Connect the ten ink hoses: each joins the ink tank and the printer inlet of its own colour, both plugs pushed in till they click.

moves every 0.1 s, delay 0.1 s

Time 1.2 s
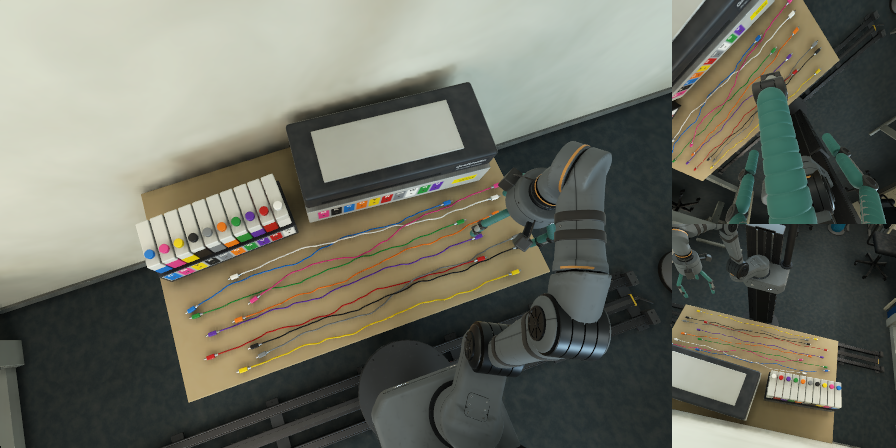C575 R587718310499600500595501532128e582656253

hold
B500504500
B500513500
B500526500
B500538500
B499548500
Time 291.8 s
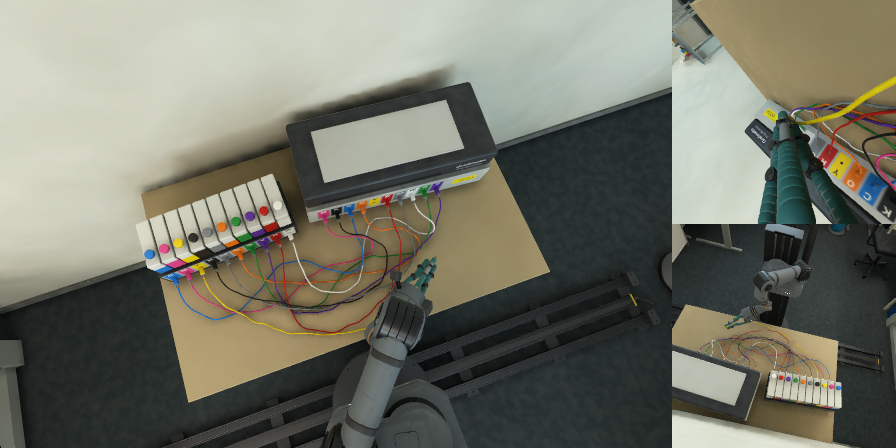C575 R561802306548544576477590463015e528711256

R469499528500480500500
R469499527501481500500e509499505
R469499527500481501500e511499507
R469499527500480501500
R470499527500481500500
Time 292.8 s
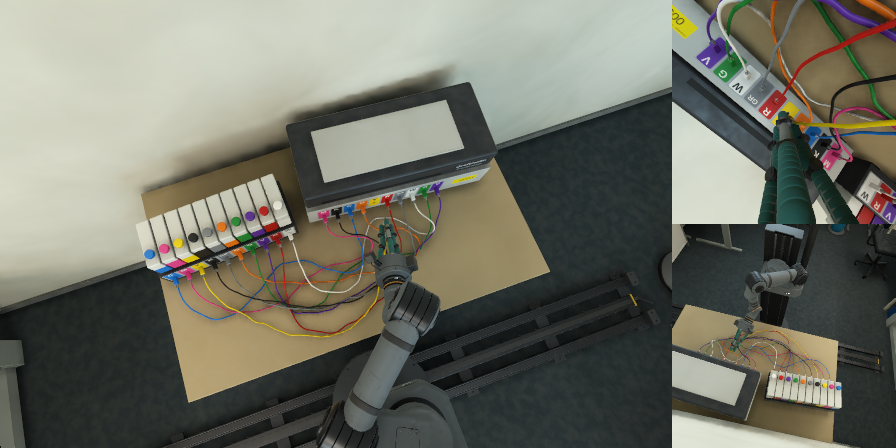C575 R532804334492543590504590457015e537713265

R492510521500487500500
R495510518500490500500
R498506510500494500500
hold
hold
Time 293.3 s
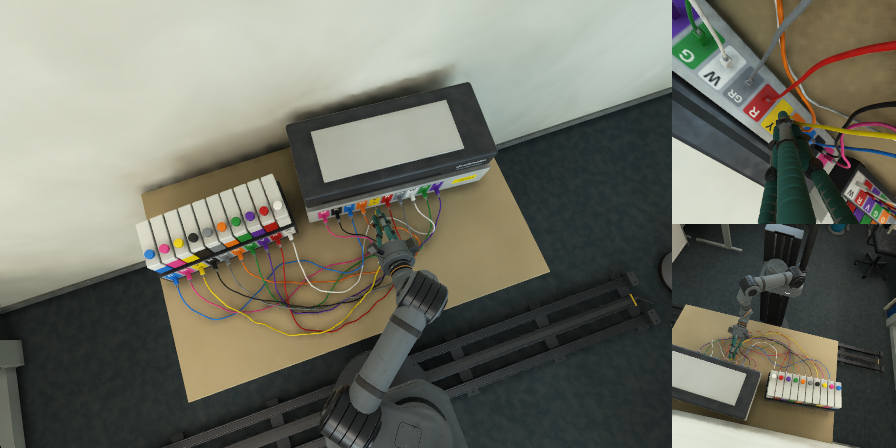C575 R529807341478544587511590458015e541717269

R501500500
hold
hold
hold
hold
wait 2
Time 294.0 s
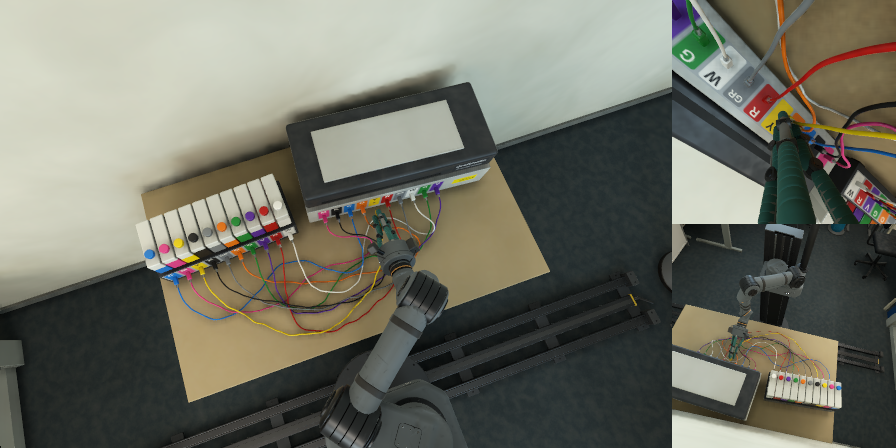C575 R529808341478544587510590458015e541717269

R498503508
R496505516500499500500
R497504515
R498501509
R499499506
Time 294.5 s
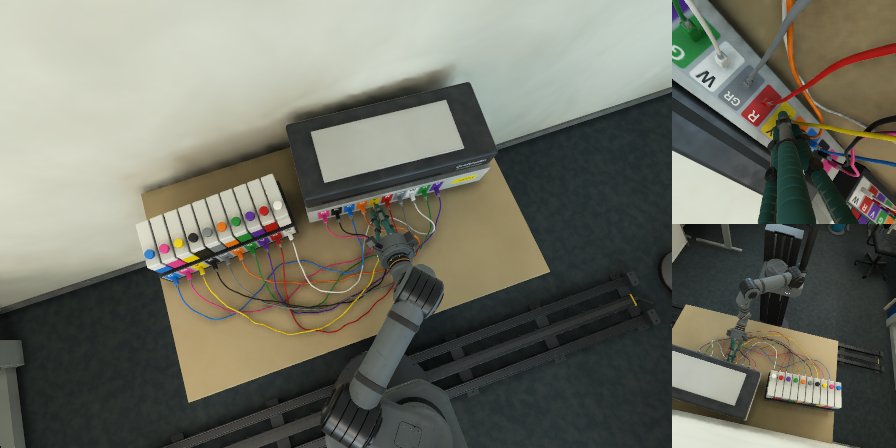C575 R527809346477544587511590458015e539719272

R498500509
R497500513
R496500516
R496500515
R498500510
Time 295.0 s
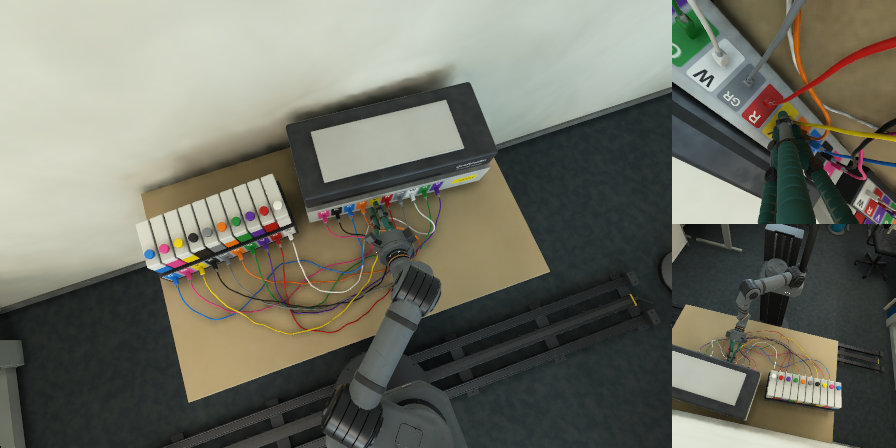C575 R527809348478545586511589456015e538718274

R499500507
R500500503
R500500500
R501500498
hold
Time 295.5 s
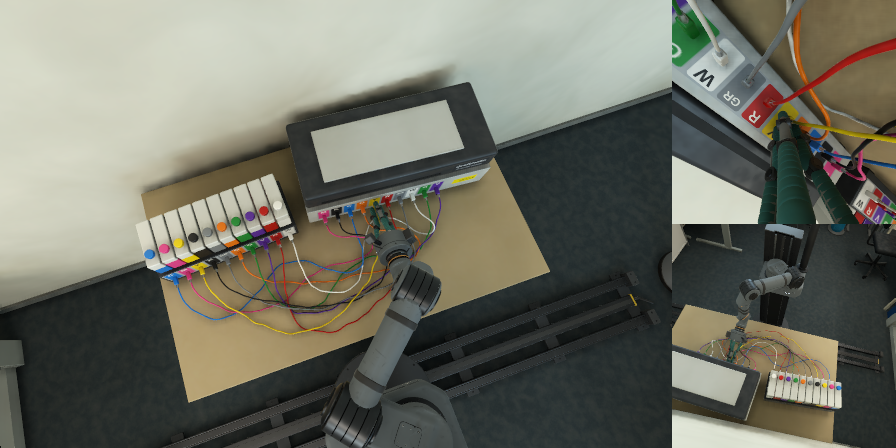C575 R527809348477544587511590458015e538719273

hold
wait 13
R501499498499500500512
hold
R501500498500500500500
R501500499
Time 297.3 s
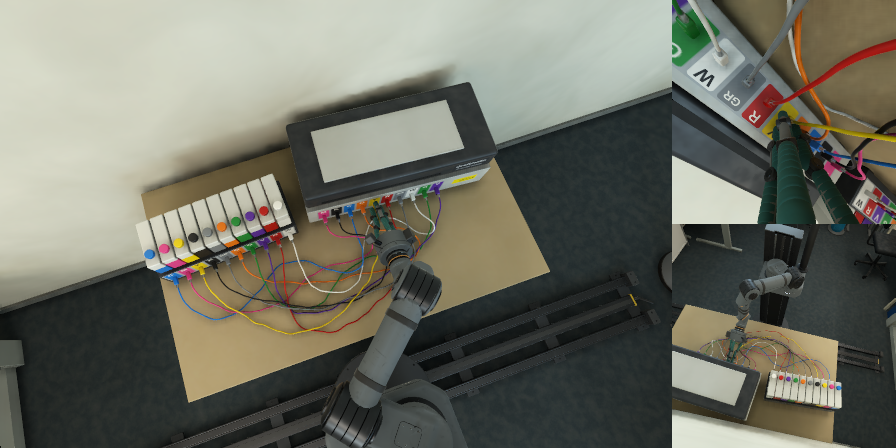C575 R527809348477544587511590457022e539719273

hold
R502493493
R504484482
R507475471
R509470463
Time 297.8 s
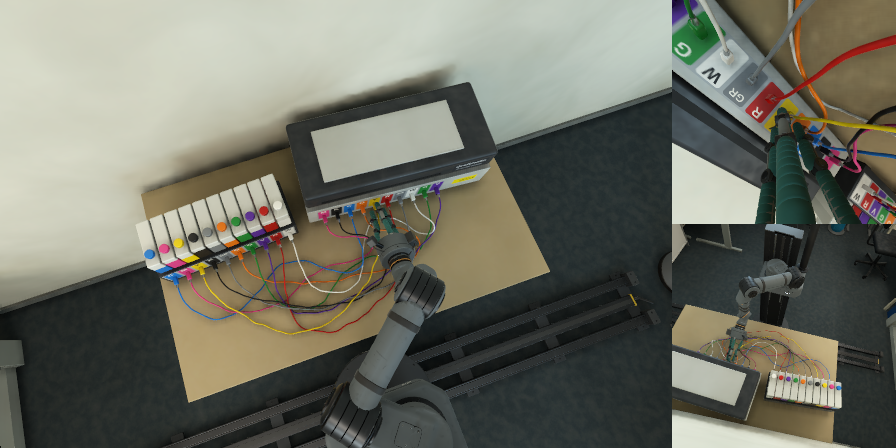C575 R529804342478544587511590457027e541712269

R509469459e513468468
R510470458
R509472460
R508476465
R505484477
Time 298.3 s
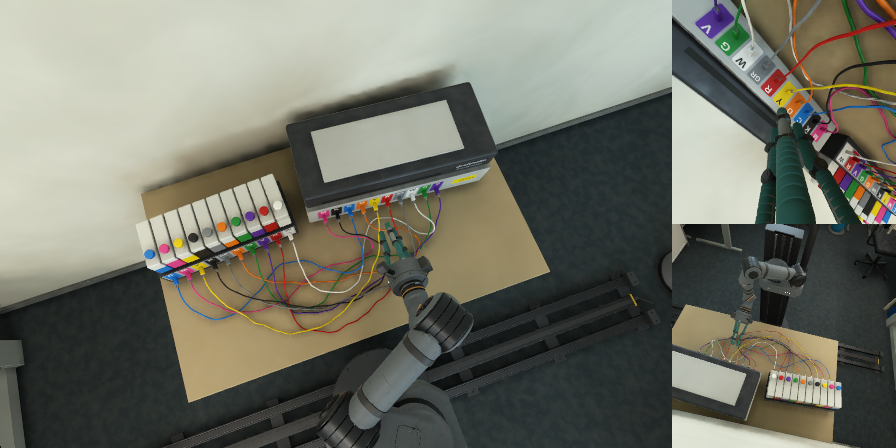C575 R534788320478544587511590457027e549695252

R502493490
hold
Re507502506
Re507502506
hold
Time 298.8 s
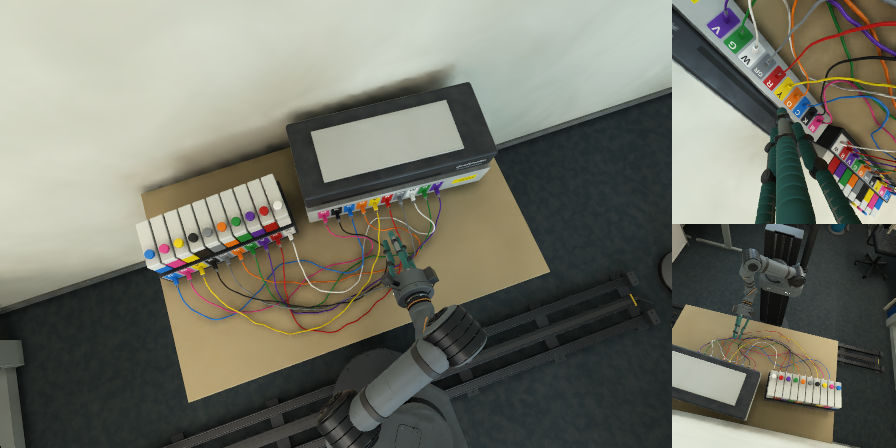C575 R535785316478544587511590457027e551694251

hold
hold
hold
hold
hold
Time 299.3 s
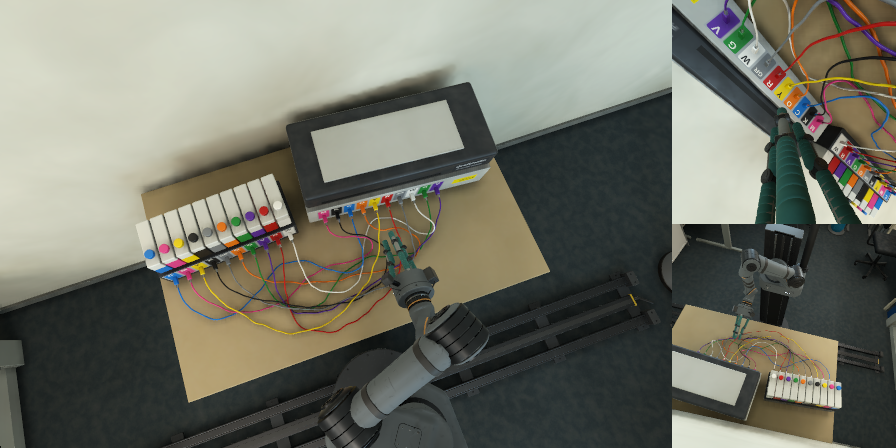C575 R535785316477544587511590457027e551694251

hold
hold
hold
hold
hold
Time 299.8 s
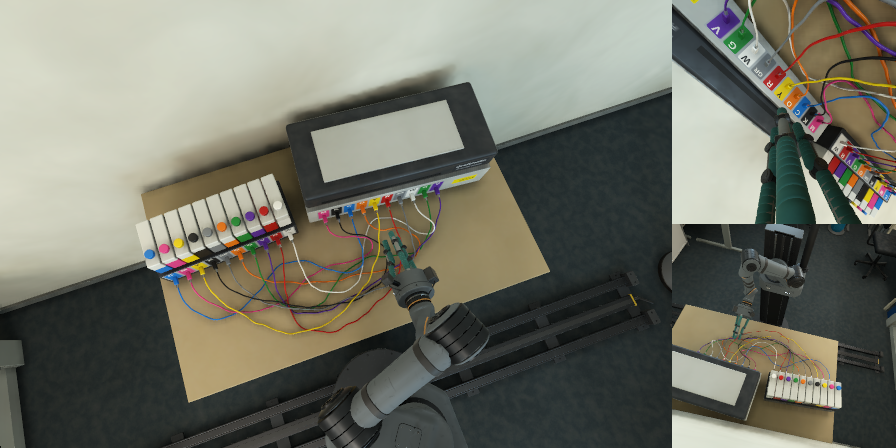C575 R535785316477544587511590457027e551694251

done
